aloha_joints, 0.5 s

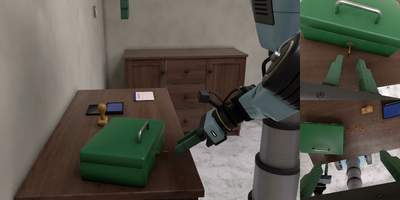R joints 106 20 -93 82 -75 95 -117, 482 -69 1244, 0 0 -100, 0 -100 0, 110. L joints 54 46 -118 126 -22 -70 103, 338 136 914, 75 -23 -62, -29 -96 1, 28. Torso joints 434. Camera 458 889 1287, -5 -95 -31, -100 5 -1
[0.934, 0.798, -2.058, 2.195, -0.380, -1.226, 1.799, 0.25, 1.854, 0.342, -1.615, 1.434, -1.313, 1.657, -2.044, 1.00, 0.434]

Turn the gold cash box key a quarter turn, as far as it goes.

[0.933, 0.755, -2.025, 2.076, -0.351, -1.146, 1.811, 0.22, 1.854, 0.342, -1.615, 1.436, -1.313, 1.657, -2.042, 1.00, 0.434]
